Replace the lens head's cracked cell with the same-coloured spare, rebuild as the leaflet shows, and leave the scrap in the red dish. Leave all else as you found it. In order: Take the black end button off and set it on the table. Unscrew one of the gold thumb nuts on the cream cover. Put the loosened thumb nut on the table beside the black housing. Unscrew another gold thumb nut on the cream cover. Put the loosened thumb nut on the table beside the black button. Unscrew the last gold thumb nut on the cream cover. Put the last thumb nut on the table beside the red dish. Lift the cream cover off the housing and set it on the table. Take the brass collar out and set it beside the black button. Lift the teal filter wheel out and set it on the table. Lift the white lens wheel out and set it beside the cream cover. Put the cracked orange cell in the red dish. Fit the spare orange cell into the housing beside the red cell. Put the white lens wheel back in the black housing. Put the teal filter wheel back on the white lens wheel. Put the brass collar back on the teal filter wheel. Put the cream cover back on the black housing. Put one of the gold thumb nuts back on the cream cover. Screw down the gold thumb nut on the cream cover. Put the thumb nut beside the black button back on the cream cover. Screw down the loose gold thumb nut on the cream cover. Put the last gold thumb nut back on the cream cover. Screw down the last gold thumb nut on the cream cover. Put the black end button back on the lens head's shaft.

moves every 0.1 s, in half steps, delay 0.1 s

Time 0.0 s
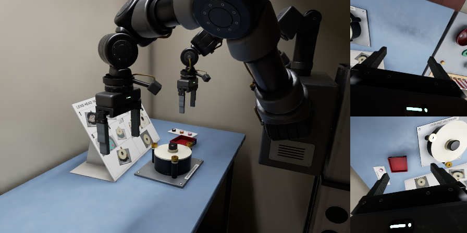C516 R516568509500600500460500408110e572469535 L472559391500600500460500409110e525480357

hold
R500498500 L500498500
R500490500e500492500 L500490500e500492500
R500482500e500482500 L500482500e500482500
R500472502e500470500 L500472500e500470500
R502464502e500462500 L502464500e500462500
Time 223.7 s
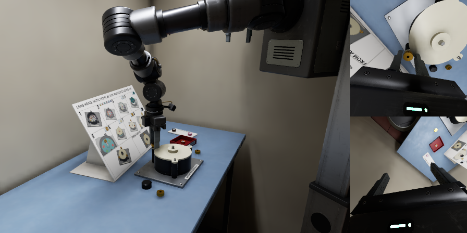C516 R573498552500600500413500450110e633399540 L484597477500600500547500412033e467493429

L500500500500380500500
L500500500500374500500
L502500499500374500500
L500500500500374500500e500502500
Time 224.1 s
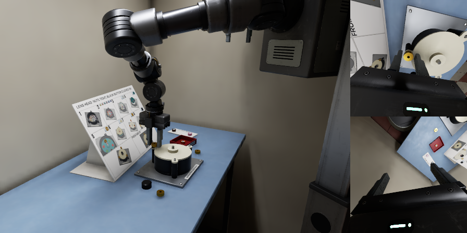C516 R573498552500600500413500450110e633399540 L484597477500600500594500466033e467495428

L502500499500374500500
L500498500500374500500
L500500500498374501500
L500500500498374501500
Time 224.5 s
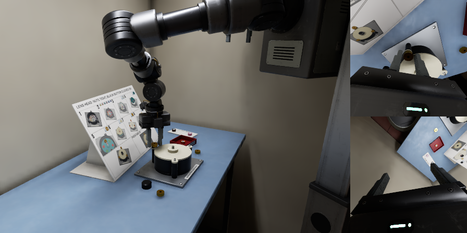C516 R573498552500600500413500450110e633399540 L484597477500600500580500560033e467496428

L500500500500374500500
L500500500500374500500e500502494
L500500500500374500500
L501500502500374500500
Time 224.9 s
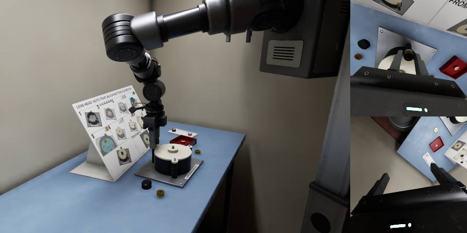C516 R573498552500600500413500450110e633399540 L484597477500600500506500600033e468497427

L502500499500374500500
L500498500500374500500
L500500500500374500500e500500500
L500500500498374501500
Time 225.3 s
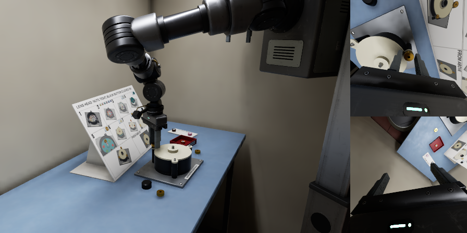C516 R573498552500600500413500450110e633399540 L484597477500600500435500576033e468499426

L500500500500376500500
L501498502500374500500
L502500499500374500500
L502500499500374500500
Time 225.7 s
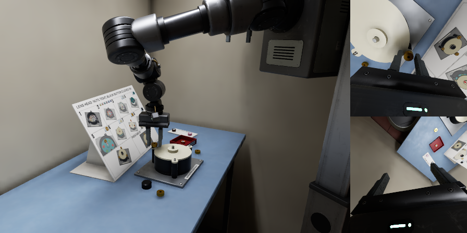C516 R573498552500600500413500450110e633399540 L484597477500600500400500498033e468499426

L502500499500374500500
L500498500500382500467e500500500
L500500500500422500500
hold
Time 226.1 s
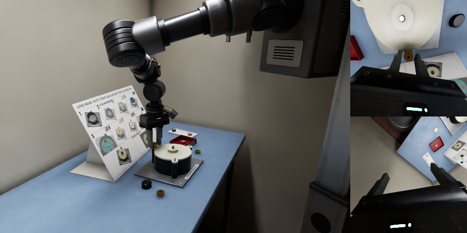C516 R573498552500600500413500450110e633399540 L484597477500600500436500423033e469501425

hold
L500500500500500500500
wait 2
L500500500500550500500
L500500500500598500500
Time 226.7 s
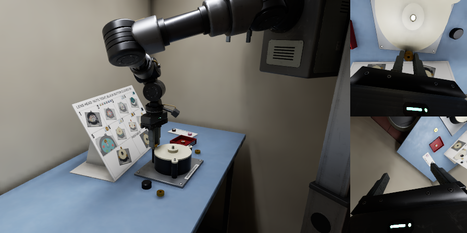C516 R573498552500600500413500450110e633399540 L484597477500600500446500416024e469500425

L500500500500622500500
L500500500500624500500
L500500500500626500500
L500500500500626500500e496488508
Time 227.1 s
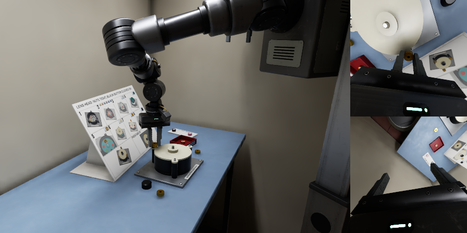C516 R573498552500600500413500450110e633399540 L484597477500600500404500473024e468500425

L501500502500626500500
L501500502500626500500
L503500500500626500500
L503500500500626500500
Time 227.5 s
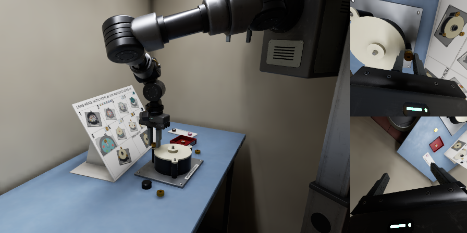C516 R573498552500600500413500450110e633399540 L484597477500600500418500557024e468498426

L503500500500628500500
L503500500500626500500
L503500500500624500500e498492507
L502500499500624500500
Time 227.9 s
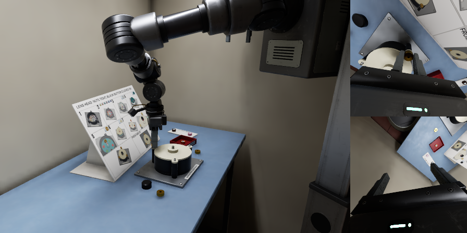C516 R572498552500600500413500450110e633399540 L484597477500600500502500600024e468497427

L502500499500626500500
L502500499500628500500
L502500499500626500500
L502500499500626500500e498490510
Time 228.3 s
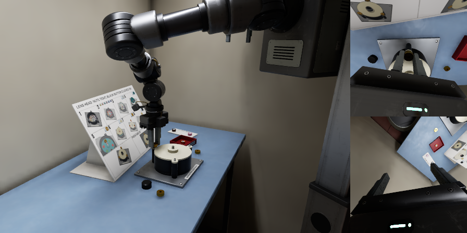C516 R573498552500600500413500450110e633399540 L484597477500600500571500570024e467496427

L502500499500626500500
L502500499500626500500
L502500499500626500500
L502500499500626500500
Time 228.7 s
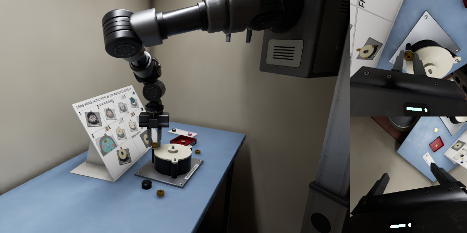C516 R573498552500600500413500450110e633399540 L484597477500600500600500491024e467495428

L502500499500628500500
L500500500500620500500
L500500500500578500500e498492507
L500500500500532500510
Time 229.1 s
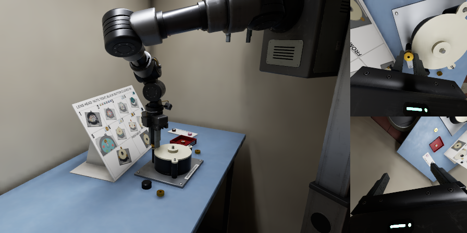C516 R573498552500600500413500450110e633399540 L484597477500600500558500419024e467494429

L500500500500506500509
hold
hold
L500500500500492500500
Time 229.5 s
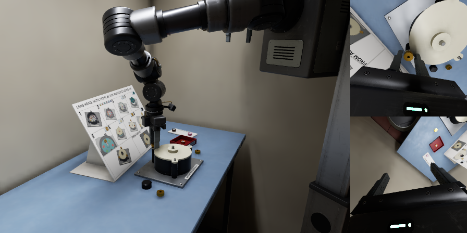C516 R573498552500600500413500450110e633399540 L484597477500600500545500411033e467493430

L501500502500452500500
L503500500500406500500
L502500499501380502500
L499498498501374502500
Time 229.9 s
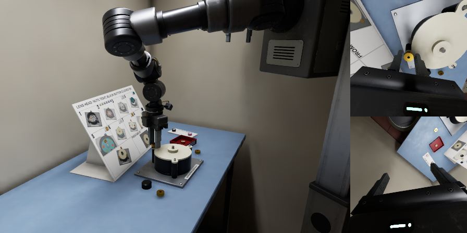C516 R573498552500600500413500450110e633399540 L484597477500600500571500429033e467494429

L500500500500374500500
L500500500500374500500e500502500
L500500500500376500500
L501498502500374500500
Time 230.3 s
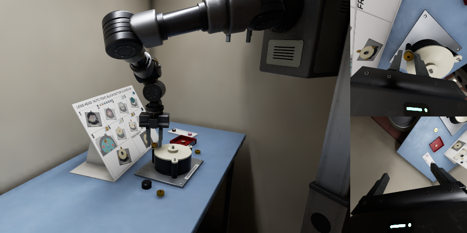C516 R573498552500600500413500450110e633399540 L484597477500600500598500520033e467495428

L501500502500374500500
L502500499500372500500
L502500499500374500500
L500498500500374500500e502504499
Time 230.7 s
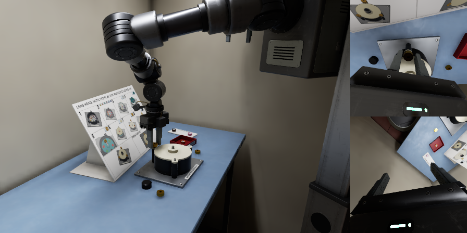C516 R573498552500600500413500450110e633399540 L484597477500600500557500582033e467497427

L500500500500372500500
L500500500500374500500
L500500500500374500500
L500500500500374500500e500500500
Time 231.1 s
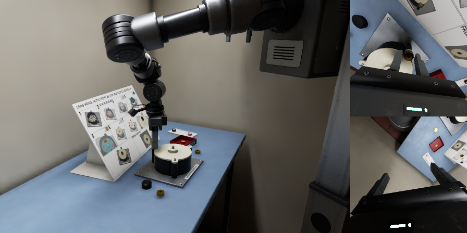C516 R573498552500600500413500450110e633399540 L484597477500600500473500596033e468498426

L500500500500374500500
L500500500500374500500
L500500500500374500500
L500498500500374500500
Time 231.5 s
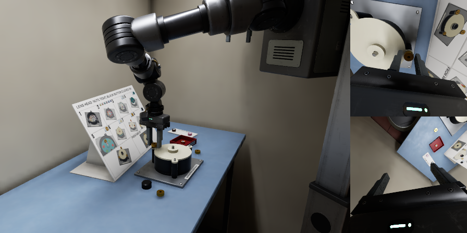C516 R573498552500600500413500450110e633399540 L484597477500600500409500541033e468499426

L500498500500374500500
L502500499500374500500
L502500499500374500500e500502500
L501500502500382500467
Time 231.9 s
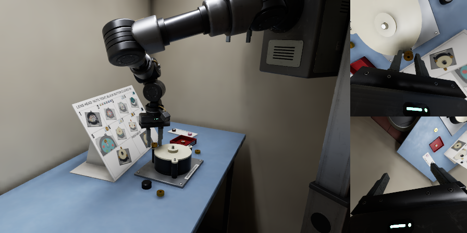C516 R573498552500600500413500450110e633399540 L484597477500600500410500456033e469501425

L501500502500422500500
hold
L500500500500494500500
hold
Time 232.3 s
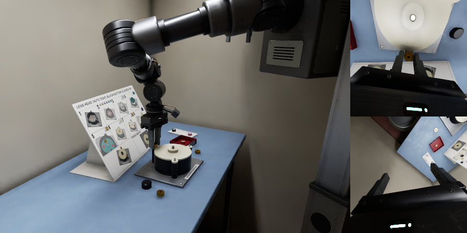C516 R573498552500600500413500450110e633399540 L484597477500600500448500415024e469501425

hold
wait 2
L500500500500548500500
L500500500500598500500
L500500500500624500500
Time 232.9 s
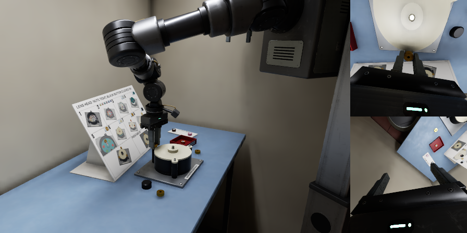C516 R573498552500600500413500450110e633399540 L484597477500600500439500421024e469501425

L500500500500624500500
L500500500500624500500e498492504
L500500500499626498500
L501500502499626498500
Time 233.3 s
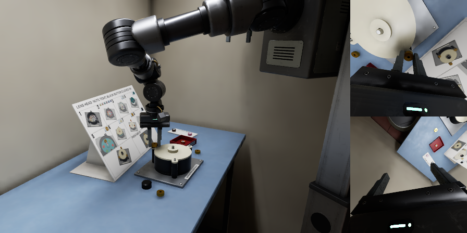C516 R573498552500600500413500450110e633399540 L484597477500600500400500506024e468499426

L501500502500626500500
L503500500500626500500e497490505
L503500500500626500500
L503500500500626500500
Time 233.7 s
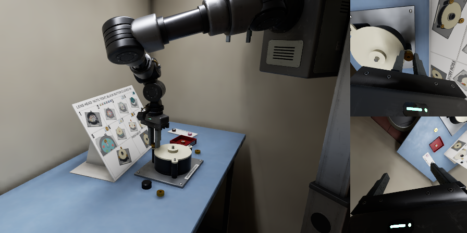C516 R572498552500600500413500450110e633399540 L484597477500600500432500573024e468499426

L503500500500626500500
L503500500500626500500
L502500499500626500500
L502500499498628501500e496488508
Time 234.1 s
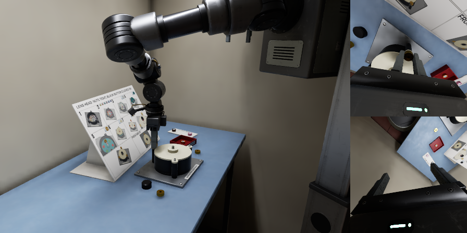C516 R572498552500600500413500450110e633399540 L484597477500600500513500599024e468497427

L502500499498628501500
L502500499498626501500
L502500499499626498500
L502500499499626498500
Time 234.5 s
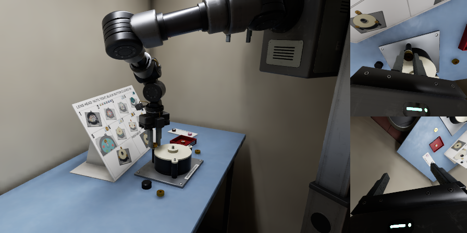C516 R573498552500600500413500450110e633399540 L484597477500600500590500544024e467496428

L502500499500626500500
L502500499500626500500
L502500499500626500500e498490510
L502500499500626500500
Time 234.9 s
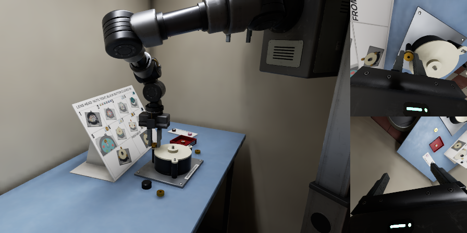C516 R573498552500600500413500450110e633399540 L484597477500600500595500469024e467495428

L500500500500622500500
L501500502500586500500
L503500500500548500500
L502500499500520500500
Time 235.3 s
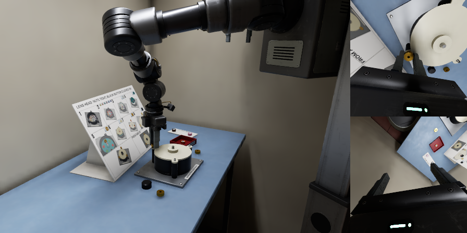C516 R572498552500600500413500450110e633399540 L484597477500600500548500412024e467493429

hold
hold
L500500500500502500511
hold
hold
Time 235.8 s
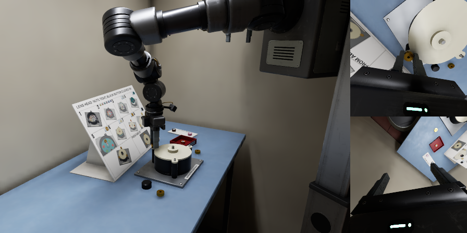C516 R573498552500600500413500450110e633399540 L484597477500600500540500409024e467493429

hold
hold
hold
L500482500
L500464497500496500500
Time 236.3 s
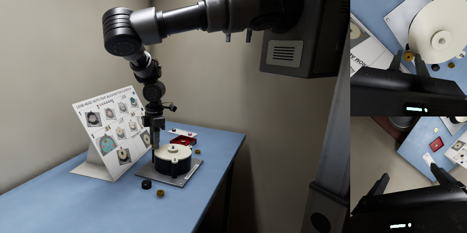C516 R573498552500600500413500450110e633399540 L484598477500600500540500408035e467493429

L503460485500476500500
L507470468500450500506
L511490448498418501500
L512504437500396500500
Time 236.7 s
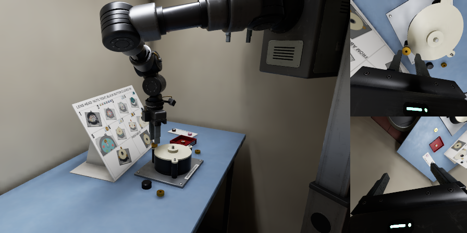C516 R573498552500600500413500450110e633399540 L485591473500600500560500420036e466490422

L513514432500384500500e507494444
L511514430500382500500e509490443
L514514430500380500500e510490444
L514514430500382500500
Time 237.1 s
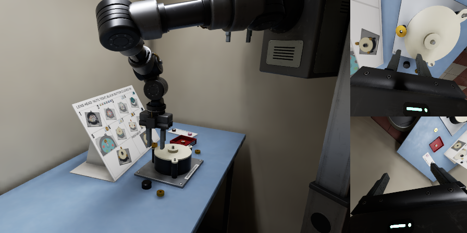C516 R572498552500600500413500450110e633399540 L487593461500600500597500477041e468489414

L514514430500384500500
L513512429500382500500
L513514429500380500500
L513514432500382500500
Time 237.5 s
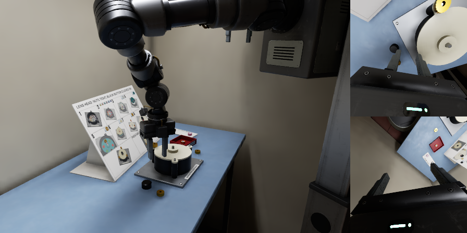C516 R573498552500600500413500450110e633399540 L489595447500600500583500556041e471487402

L513514432500384500500
L513514432501384502500
L514524436501392502500
L512534446500408500500
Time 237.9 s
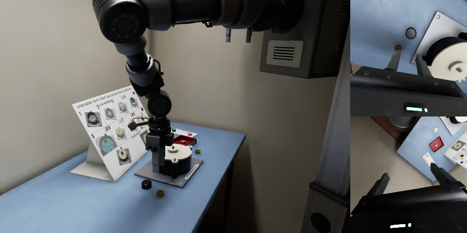C516 R573498552500600500413500450110e633399540 L492599431500600500506500600041e475483392

L507540465500440500500
L501536483500470500500
L500524494
hold
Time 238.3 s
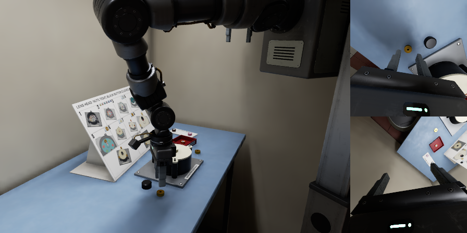C516 R573498552500600500413500450110e633399540 L493606425500600500469500595041e475486392

L501500502
hold
hold
hold
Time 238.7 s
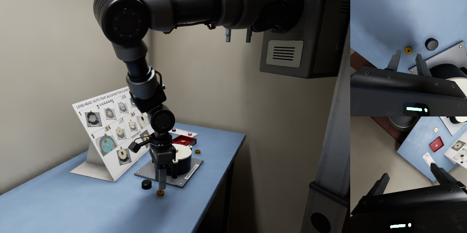C516 R573498552500600500413500450110e633399540 L493607425500600500469500595041e474486393

hold
L501520502
L503542500
L503550500e492534531
